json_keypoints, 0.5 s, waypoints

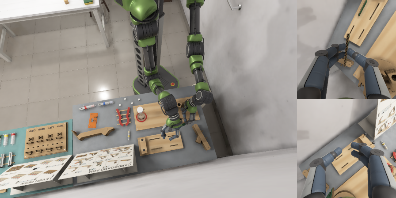R 562 -520 1059, 22 -60 -77, -94 -35 0, 21, tips 0 -20 146, 12 19 147, -12 19 146. L 579 -349 1010, 34 -52 -78, -87 15 -48, 0, tips 0 8 144, 12 -8 146, -12 -8 146. Base. Camera 601 -708 2096, -27 25 -93, 72 70 -1
{"right": {"points": [535.3, -447.8, 1151.5, 581.1, -512.4, 1059.0, 542.4, -526.7, 1059.0], "thumb": [0.0, -19.7, 145.8], "index": [11.5, 18.9, 146.6], "middle": [-11.5, 18.7, 146.3]}, "left": {"points": [537.8, -286.5, 1103.7, 570.0, -347.5, 1005.0, 587.4, -350.5, 1014.6], "thumb": [0.0, 8.1, 144.3], "index": [11.5, -8.4, 146.3], "middle": [-11.5, -8.3, 146.2]}, "base": [0.0, 0.0, 0.000]}

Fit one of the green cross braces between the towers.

{"right": {"points": [533.3, -449.8, 1151.1, 579.6, -514.1, 1058.6, 540.0, -528.6, 1058.4], "thumb": [0.0, -19.6, 145.8], "index": [11.5, 19.0, 146.5], "middle": [-11.5, 18.8, 146.3]}, "left": {"points": [535.7, -288.6, 1104.9, 568.1, -349.4, 1006.2, 585.4, -352.4, 1015.7], "thumb": [0.0, -17.5, 128.8], "index": [11.5, 16.4, 132.4], "middle": [-11.5, 15.6, 133.2]}, "base": [20.7, 33.4, 0.172]}
